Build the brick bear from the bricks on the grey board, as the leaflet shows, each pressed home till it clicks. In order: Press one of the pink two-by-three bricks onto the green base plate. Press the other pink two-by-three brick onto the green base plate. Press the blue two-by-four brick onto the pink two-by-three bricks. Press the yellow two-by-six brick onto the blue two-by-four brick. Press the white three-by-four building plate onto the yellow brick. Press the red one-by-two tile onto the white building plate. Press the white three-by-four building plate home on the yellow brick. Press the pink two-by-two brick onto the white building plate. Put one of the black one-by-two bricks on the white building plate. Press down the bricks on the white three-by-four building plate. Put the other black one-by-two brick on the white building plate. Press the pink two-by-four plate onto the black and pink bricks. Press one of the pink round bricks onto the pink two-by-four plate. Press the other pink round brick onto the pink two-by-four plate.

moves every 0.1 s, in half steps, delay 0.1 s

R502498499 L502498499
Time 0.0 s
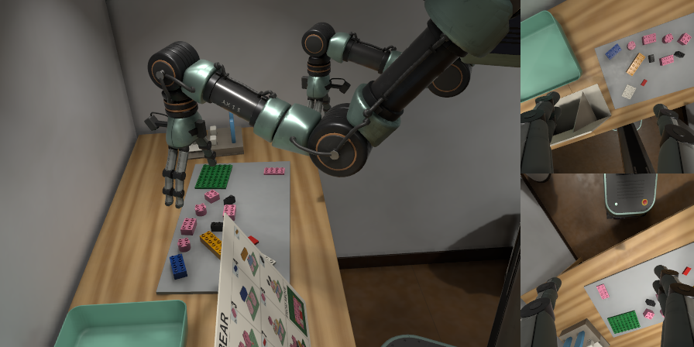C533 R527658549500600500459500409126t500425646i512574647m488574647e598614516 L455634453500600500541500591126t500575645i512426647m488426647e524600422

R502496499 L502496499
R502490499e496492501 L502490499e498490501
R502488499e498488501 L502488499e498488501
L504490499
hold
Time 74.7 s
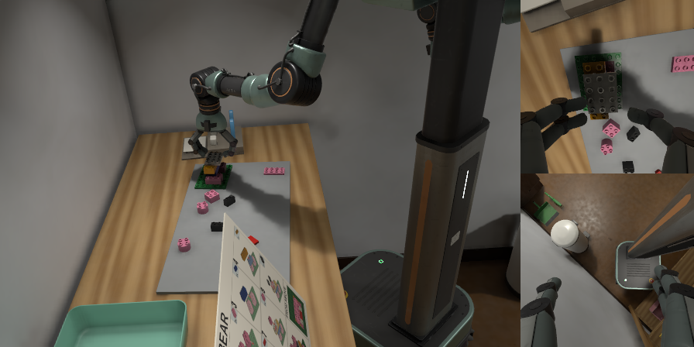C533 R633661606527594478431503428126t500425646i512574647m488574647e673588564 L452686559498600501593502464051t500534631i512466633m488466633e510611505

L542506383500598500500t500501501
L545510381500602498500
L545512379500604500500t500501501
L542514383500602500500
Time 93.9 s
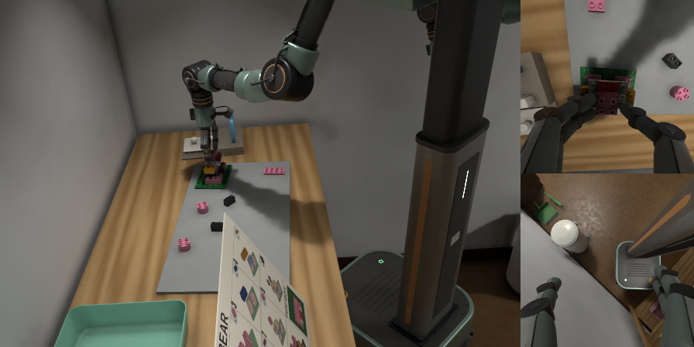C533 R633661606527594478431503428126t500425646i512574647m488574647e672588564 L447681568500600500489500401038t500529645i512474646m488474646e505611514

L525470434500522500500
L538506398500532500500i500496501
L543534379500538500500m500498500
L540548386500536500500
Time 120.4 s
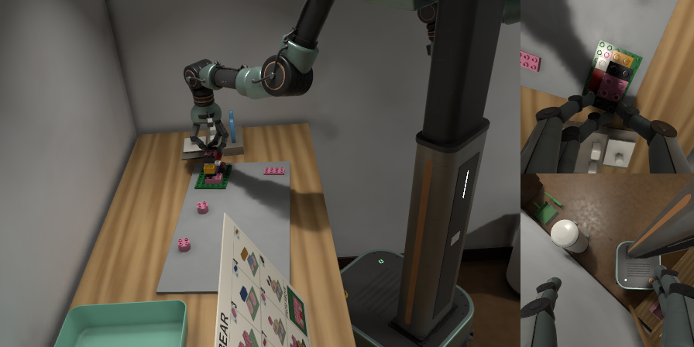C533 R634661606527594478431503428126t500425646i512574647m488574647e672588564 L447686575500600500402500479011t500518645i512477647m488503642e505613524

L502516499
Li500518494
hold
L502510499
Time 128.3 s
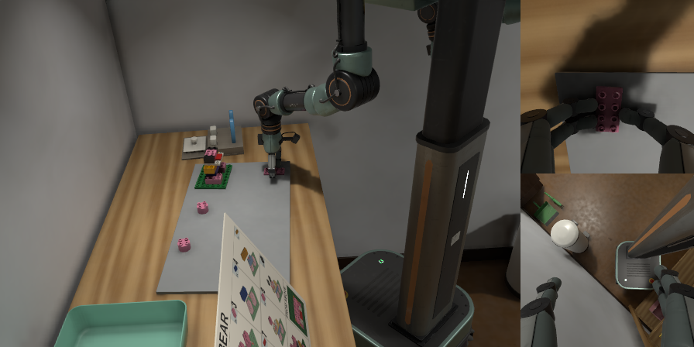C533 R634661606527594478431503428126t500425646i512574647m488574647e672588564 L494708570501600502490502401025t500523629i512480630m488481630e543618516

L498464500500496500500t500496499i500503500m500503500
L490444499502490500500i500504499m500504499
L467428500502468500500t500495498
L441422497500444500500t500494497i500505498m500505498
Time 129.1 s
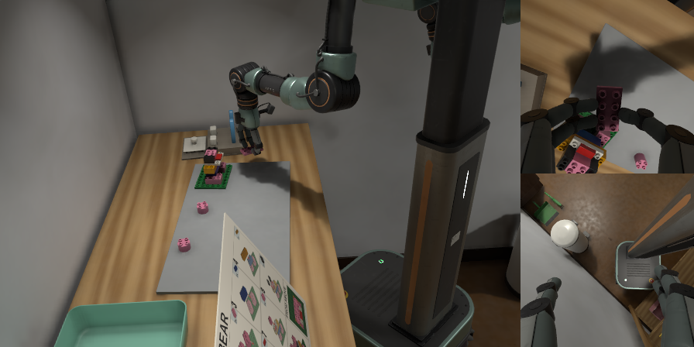C533 R633661606527594478431503428126t500425646i512574647m488574647e673588564 L472685569499600502556503417025t500523630i512481631m488481631e525616509

L406474497500408500500
L408478497500410500500
L420486496500422500500
L437494496500436500500
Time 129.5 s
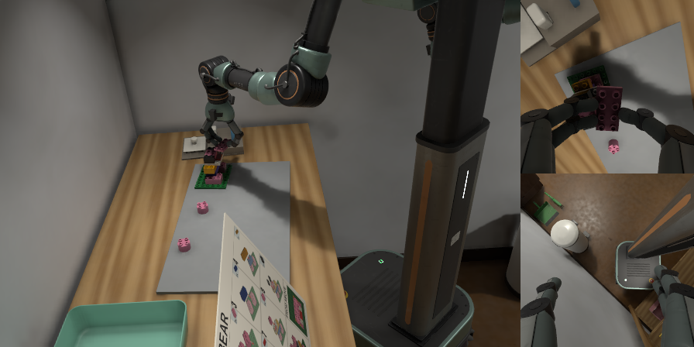C533 R633661606527594478431503428126t500425646i512574647m488574647e673588564 L453681568499600501594502466025t500523630i512481631m488481631e510613512

L457504497500456502500
L473508499500472502500
L490508499
L498502500500496500500
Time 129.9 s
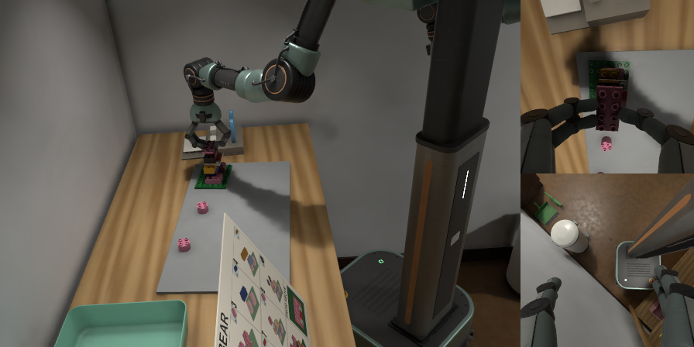C533 R633661606527594478431503428126t500425646i512574647m488574647e673588564 L446682568498600500599502489025t500523630i512481631m488481631e506612515

hold
hold
hold
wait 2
L504498499
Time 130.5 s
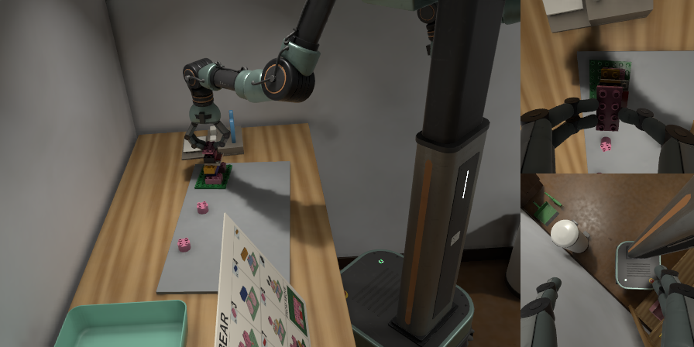C533 R633661606527594478431503428126t500425646i512574647m488574647e672588564 L447682568498600500599502489024t500523630i512481631m488481631e506612515

hold
hold
hold
L500506502t500486492i500510496m500511495
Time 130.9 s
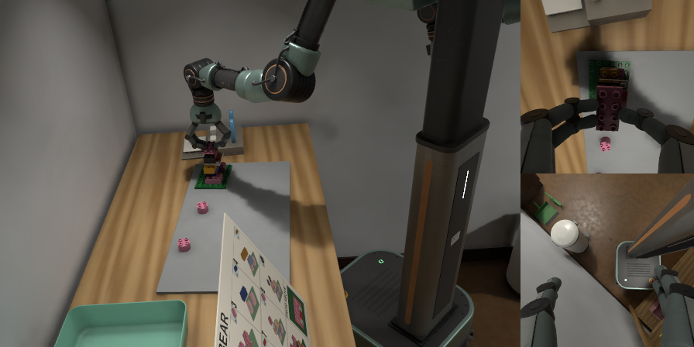C533 R633661606527594478431503428126t500425646i512574647m488574647e672588564 L447682568498600500599502489024t500523630i512481631m488481631e506612514

L500512502t500483490i500513494m500514493
L501512502
L502508500t500482489
L502508499t500484491i500512495m500513494
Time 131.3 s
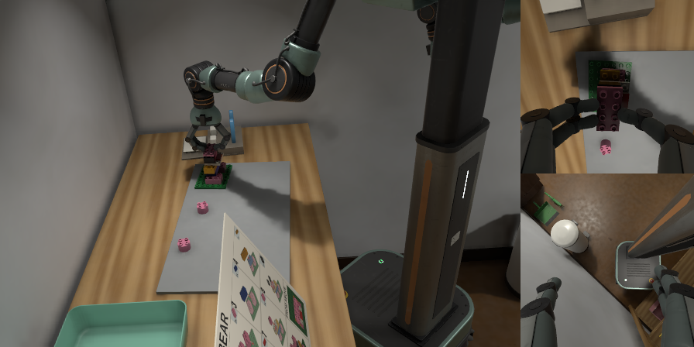C533 R633661606527594478431503428126t500425646i512574647m488574647e672588564 L447685568498600500599502489019t500520629i512484630m488482630e506612516

L500508498t500489494m500511495
Lt500492496i500508496m500510496
L502508499t500494498i500506497m500508497
Lt500497499i500504498m500506498
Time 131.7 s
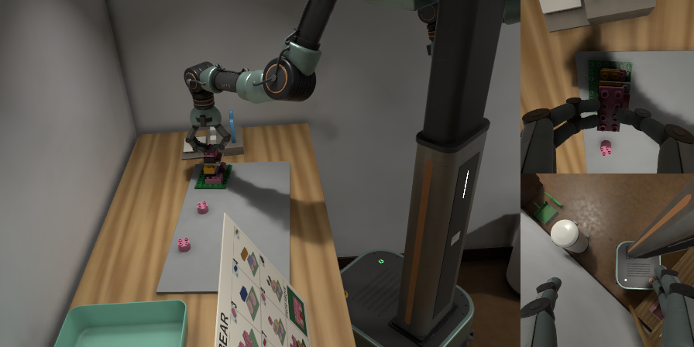C533 R634661606527594479431503428126t500425646i512574647m488574647e672588564 L447685568498600500599502489019t500519628i512483630m488482630e506612516

Lt500499501i500503499m500504499
hold
L502504499
L502500499
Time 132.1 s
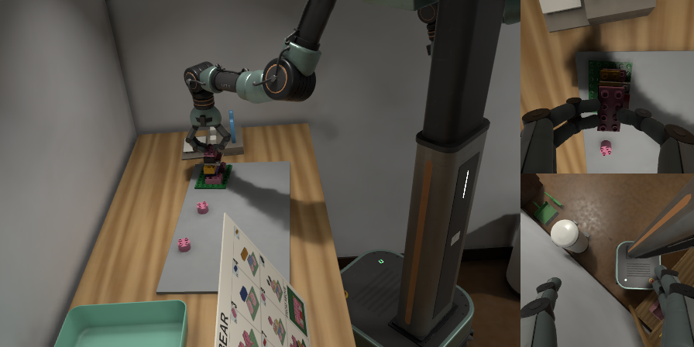C533 R634661606527594479431503428126t500425646i512574647m488574647e672588564 L447685568498600500599502489020t500520628i512484630m488483631e506612516

L502498499
L500496498
L499496498500498500500
L499496498500496500500
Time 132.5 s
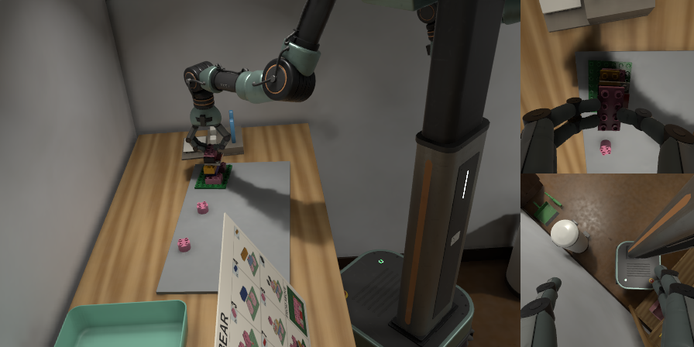C533 R633661606527594478431503428126t500425646i512574647m488574647e672588564 L447685568498600500599502489020t500520629i512484631m488483631e506612516

L500498500
L500502500
L502504500
L502504500
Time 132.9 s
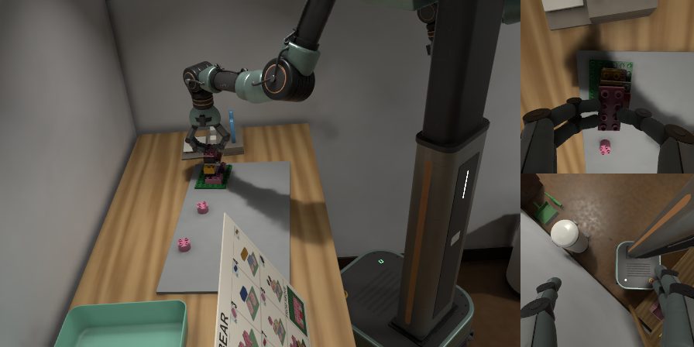C533 R634661606527594478431503428126t500425646i512574647m488574647e673588564 L446685568498600500600502491020t500520629i512484631m488483631e506612516

L502508500
L502510500
hold
L502510500
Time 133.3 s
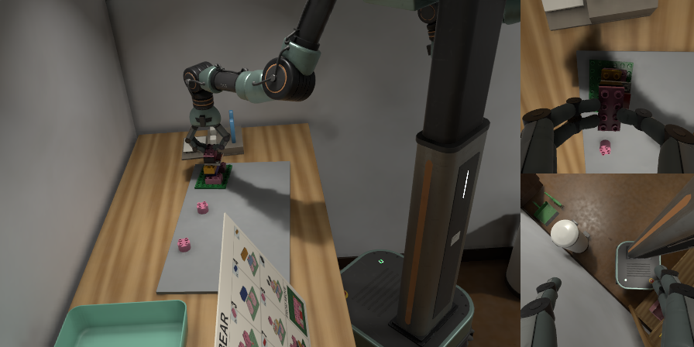C533 R634661606527594479431503428126t500425646i512574647m488574647e672588564 L446685568498600500600502491020t500520628i512484630m488483631e506612516

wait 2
L502504500
L502500500
L502498500
L502496500
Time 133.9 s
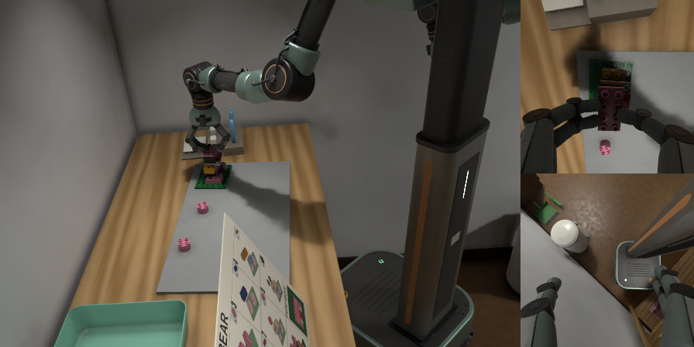C533 R633661606527594479431503428126t500425646i512574647m488574647e672588564 L446685568498600500600502491020t500520629i512484630m488483631e506612516

L500496500500502502500
hold
L502498500500502500500
L502502500
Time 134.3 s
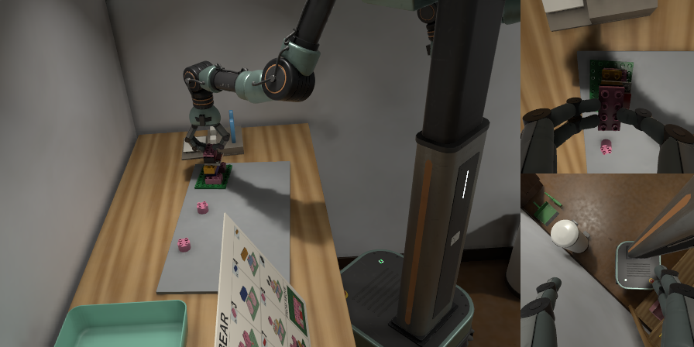C533 R633661606527594478431503428126t500425646i512574647m488574647e672588564 L446684568498600500599502489020t500520629i512484631m488483631e506612516

hold
L500504500
L500506500
L500508500
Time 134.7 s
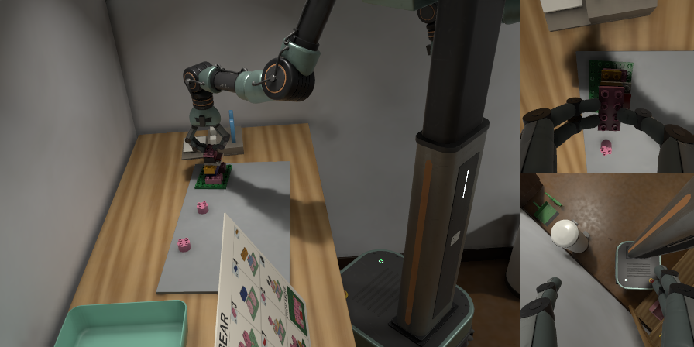C533 R634661606527594478431503428126t500425646i512574647m488574647e672588564 L446685568498600500599502489020t500520629i512484631m488483631e506612516

hold
hold
L500518498
L502528499
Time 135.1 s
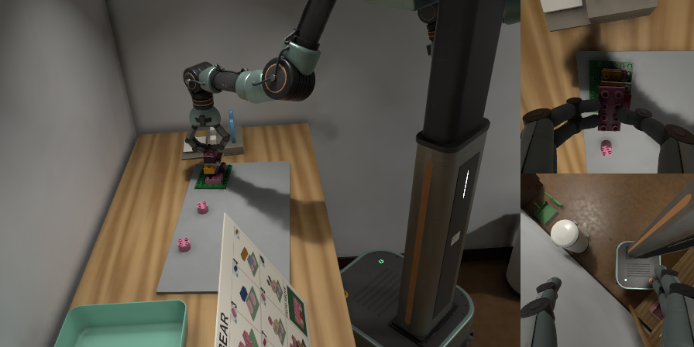C533 R634661606527594479431503428126t500425646i512574647m488574647e672588564 L446685568498600500599502489020t500521628i512484630m488483630e506612517

L502536499
L502542499
L502542499
hold
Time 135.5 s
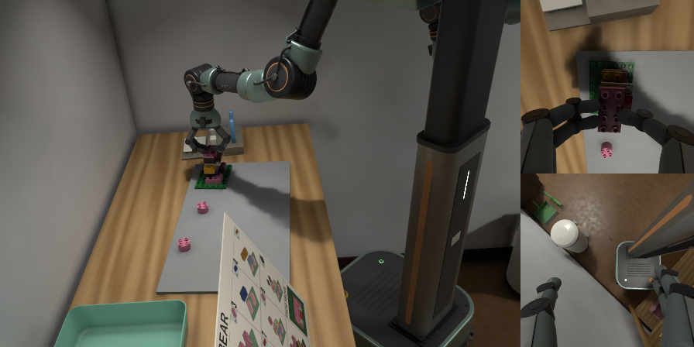C533 R635661606526594479431503428126t500425646i512574647m488574647e672588564 L446686568497600501599503489021t500521626i512483629m488483629e505612518

L502532499
L502524499
L502522499
hold
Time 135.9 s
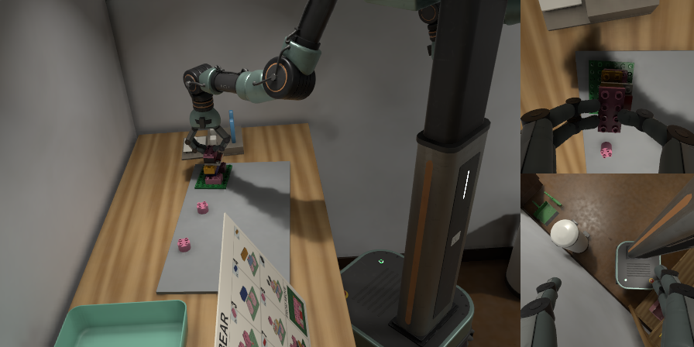C533 R634661606527594479431503428126t500425646i512574647m488574647e672588564 L446686568498600500599502489021t500521626i512484629m488483630e505612518

hold
hold
L502516499t500497502m500503500
L502510499t500501503i500498502m500498501
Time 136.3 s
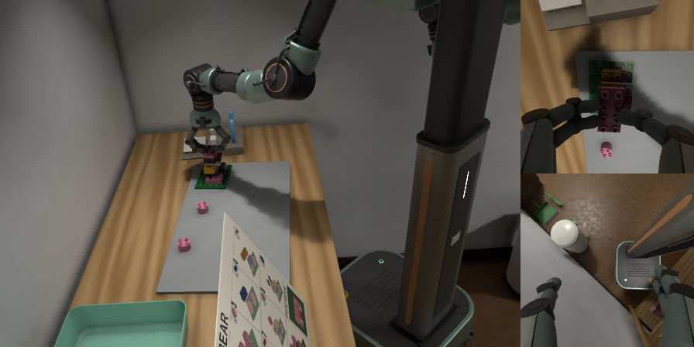C533 R634661606527594479431503428126t500425646i512574647m488574647e672588564 L446686568498600500599502489020t500521627i512483630m488483630e505612517

L500506500t500509504i500489503m500490502
L500500500t500514505i500484504m500484503
L502490500t500516506i500481504
L502480500t500518506i500478504m500491501
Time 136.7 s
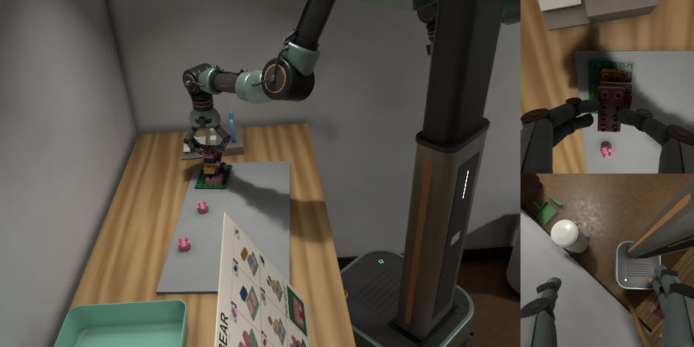C533 R633661606527594478431503428126t500425646i512574647m488574647e673588564 L446685568499600500599501489037t500528630i512477631m488470633e506612517

L500464498i500481502
L500454498t500502500i500494500
L502468499t500498499i500501500
L502486500i500505500
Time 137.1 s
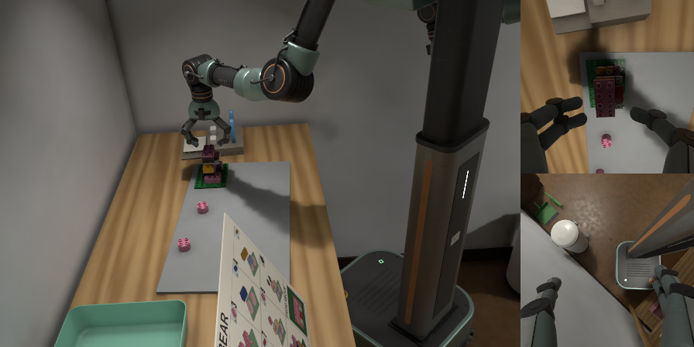C533 R633661606527594478431503428126t500425646i512574647m488574647e673588564 L446678568498600500599502489056t500537633i512462633m488466633e505611514

hold
hold
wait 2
Lt500502502i500499502m500498502
Lt500509509i500490508m500489509
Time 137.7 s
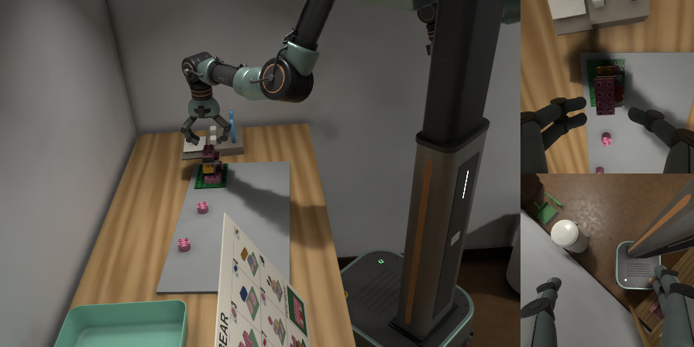C533 R633661606527594478431503428126t500425646i512574647m488574647e673588564 L446678568498600500599502489053t500536632i512466634m488466633e505611514

Lt500523513i500475513m500475513
Lt500530512i500468511m500468511
Lt500526506i500472505m500473505
Lt500517501
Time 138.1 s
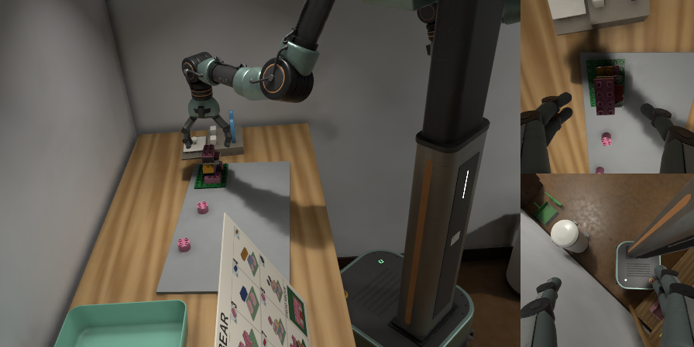C533 R633661606527594478431503428126t500425646i512574647m488574647e673588564 L446678568498600500599502489116t500566647i512433647m488433647e505611514

Lt500509499i500493500m500493500
Lt500505499i500498500
hold
L500496492500498500500t500491500i500509500m500509500
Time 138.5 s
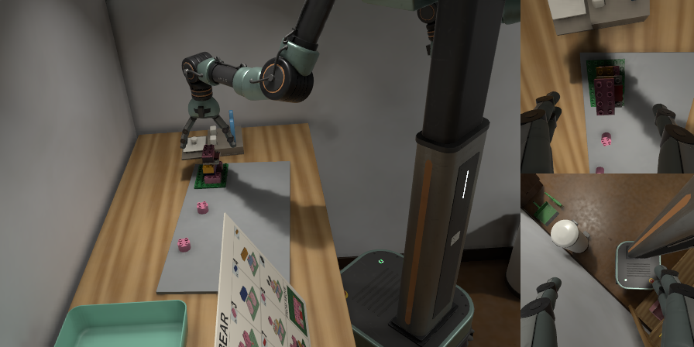C533 R633661606527594478431503428126t500425646i512574647m488574647e672588564 L446678568498600500599502489126t500575646i512426647m488426647e505611514

L499494479500494500500t500488500i500512500m500512500
L496496458500488500500t500489499i500511499m500511499
L494506434500484500500t500492499i500510499m500510499
L493518416500478500500t500493500i500511500m500511500
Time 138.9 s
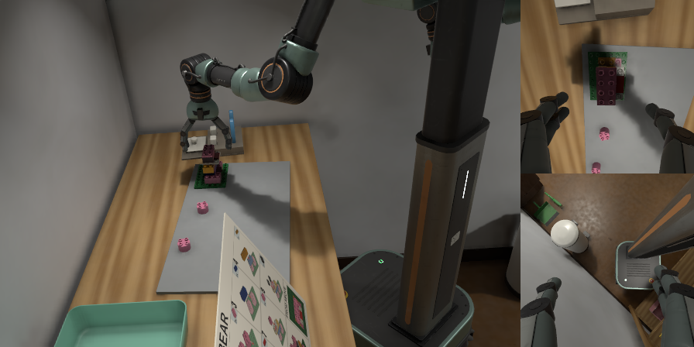C533 R633661606527594478431503428126t500425646i512574647m488574647e673588564 L445678560498600500600502497105t500562646i512440647m488440647e504608506

L492528401500474500500t500494500i500512500m500512500
L492534395500472500500t500494500i500512500m500512500
L492540393500470500500t500493500i500512500m500512500
L493542405500474500500t500493500i500512500m500512500
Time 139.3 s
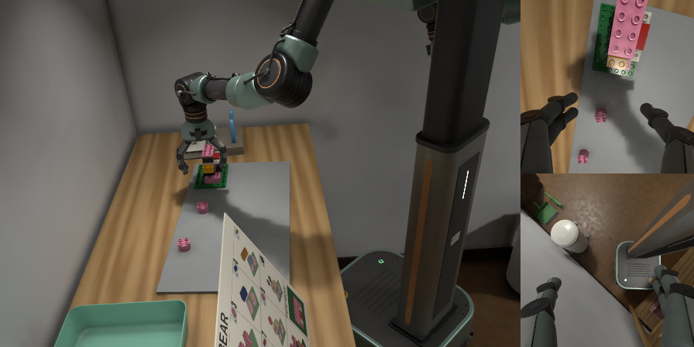C533 R633661606527594479431503428126t500425646i512574647m488574647e673588564 L444685538498600500599502517083t500554646i512454647m488454647e502601490

L495540424500480502500t500492500i500512500m500512500
L496534450500486502500t500491500i500505500m500505500
L500528469500492500500t500491500i500505500m500505500
L500520485500496500500t500491500
